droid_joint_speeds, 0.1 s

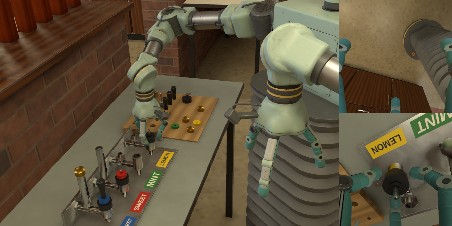R joints 69 70 -90 112 -131 89 -147, 399 -384 87, 0 0 -100, 97 -26 0, 51, tips 0 -33 147, 29 17 147, -29 17 147. L joints 102 48 -79 121 -119 129 -61, 399 214 354, 0 0 -100, 0 -100 0, 142, tips 0 82 147, 71 -41 147, -71 -41 147. Torso joints 460. Base. Camera 862 665 849, -40 -76 -51, -87 50 -6

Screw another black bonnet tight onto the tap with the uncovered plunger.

[-0.01, 0.00, 0.02, 0.00, 0.00, 0.01, 0.10, 0.72, 0.000, 0.000, 0.000, 0.000, 0.000, 0.000, 0.000, 0.000, 0.000, 0.00, 0.00, 0.00, 0.00, 0.00, 0.00, 0.00, 0.00, 0.000, 0.000, 0.000, 0.000, 0.000, 0.000, 0.000, 0.000, 0.000, 0.000, 0.000, 0.000, 0.00]
